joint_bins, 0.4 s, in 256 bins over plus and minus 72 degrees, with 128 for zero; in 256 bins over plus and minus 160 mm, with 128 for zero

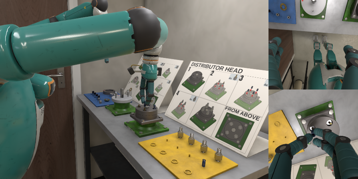R joints 105 47 -83 82 106 -83 -18, 523 -93 130, -1 8 -100, 29 95 7, 0, tips 0 -10 145, 12 9 147, -12 6 146. L joints 110 64 -66 100 -68 104 -26, 432 173 275, 0 0 -100, 0 -100 0, 126, tips 0 75 145, 12 -74 147, -12 -74 147. Torso joints 475. Base. Camera 109 -726 355, 48 85 -23, 87 -49 2

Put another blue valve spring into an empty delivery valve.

127 127 128 127 128 129 127 0 128 128 128 128 128 128 128 128 128 128 128 128 128 128 128 128 255 128 128 128 128 128 128 128 128 128 128 128 128 128
